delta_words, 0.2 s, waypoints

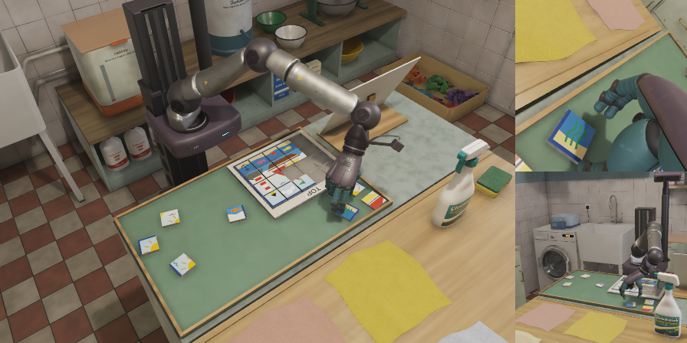R 195 892 776, -1 100 -2, -53 -2 -85, 57, tips 15 11 124, 24 83 125, 6 83 125, -10 41 66, -22 39 59. Base. Camera 950, -4 70 71, 100 5 0

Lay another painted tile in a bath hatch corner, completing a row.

R right 10 down 12 near 9 cw 6 open 1t500500500i500500500m500500500r500500499l501500500 B500500500
